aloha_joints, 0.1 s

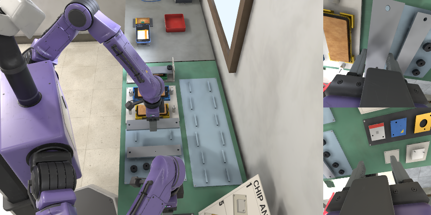R joints 155 96 36 133 -40 -128 102, 353 -347 981, 0 0 -100, -28 -96 0, 63. L joints 142 -9 30 106 -7 -44 39, 436 34 895, 0 0 -100, -28 -96 0, 50. Torso joints 725. Base. Camera 213 -705 1879, 22 62 -76, 94 -34 0
[2.484, -0.159, 0.520, 1.852, -0.123, -0.770, 0.678, 0.53, 2.714, 1.682, 0.628, 2.325, -0.705, -2.238, 1.789, 0.67, 0.725, 0.000, 0.000, 0.000]

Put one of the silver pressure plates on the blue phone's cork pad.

[2.510, -0.007, 0.416, 1.894, -0.164, -0.805, 0.563, 0.44, 2.715, 1.676, 0.624, 2.323, -0.707, -2.230, 1.785, 0.67, 0.725, 0.000, 0.000, 0.000]
